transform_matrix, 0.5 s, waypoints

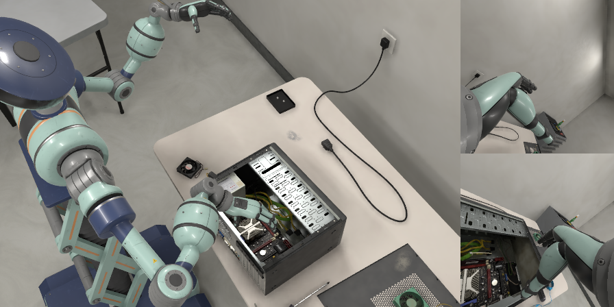R 451 -410 992, 14 -20 -97, 79 -57 23, 96, tips 15 -12 123, 21 106 124, 4 106 125, -12 106 121. L 626 144 1313, 3 -100 2, -99 -3 -15, 96, tips 15 12 123, 21 -106 124, 4 -106 125, -13 -107 122. Camera 21 -1130 2438, 27 55 -79, 87 -49 -4
right matrix: 0.596 0.790 0.141 0.451 0.799 -0.567 -0.201 -0.410 -0.078 0.233 -0.969 0.992; gripper: 0.096; thumb: 0.015 -0.012 0.123; index: 0.021 0.106 0.124; middle: 0.004 0.106 0.125; ring: -0.012 0.106 0.121
left matrix: -0.151 -0.988 0.031 0.626 0.013 -0.034 -0.999 0.144 0.988 -0.151 0.018 1.313; gripper: 0.096; thumb: 0.015 0.012 0.123; index: 0.021 -0.106 0.124; middle: 0.004 -0.106 0.125; ring: -0.013 -0.107 0.122

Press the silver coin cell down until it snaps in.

done
